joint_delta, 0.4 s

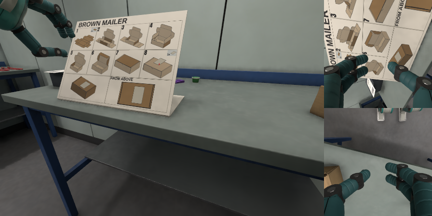R joints 95 82 -48 129 111 -100 -16, 359 -221 176, 0 2 -100, 1 100 2, 26, tips 0 -22 145, 12 21 147, -12 21 147. L joints 73 97 -53 135 39 -52 75, 547 272 179, 86 -13 -50, -50 7 -87, 34, tips 0 26 146, 12 -25 147, -12 -25 147. Torso joints 438. Base. Head 4 22. Camera 196 6 153, 92 6 -38, 6 -100 0

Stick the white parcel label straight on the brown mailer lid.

R500500500500500500500501t500500500i500500500m500500500 L500501500500500501500501t500500500i500500500m500500500 B519570485 E500499
